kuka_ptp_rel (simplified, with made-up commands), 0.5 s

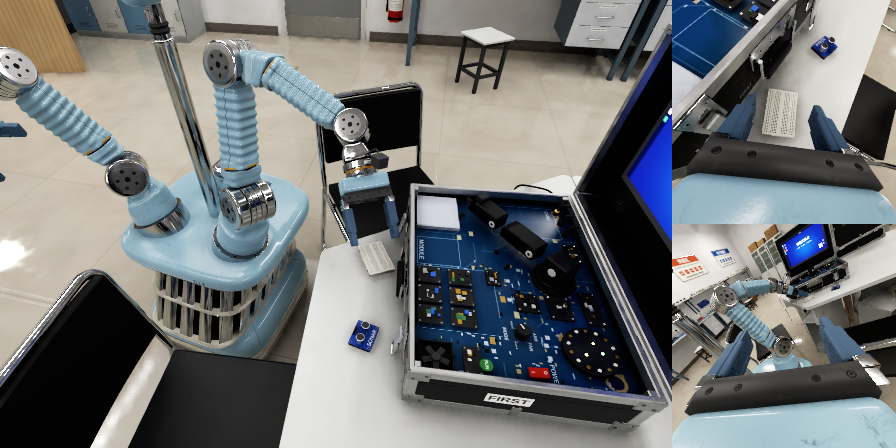R joints 40 9 52 96 58 97 99, 359 -68 234, -40 91 -7, 88 37 -29, 94. L joints 61 -34 -21 123 33 41 109, 163 577 54, 60 43 -67, 58 -81 0, 75. Torso joints 183. Camera 695 712 602, -67 -28 -68, -36 93 -2

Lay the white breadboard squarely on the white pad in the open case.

L: PTP_REL {A1 -3.12, A2 2.43, A3 -1.53, A4 2.95, A5 3.04, A6 -6.45, A7 -3.46}
L: GRIP(68.0)
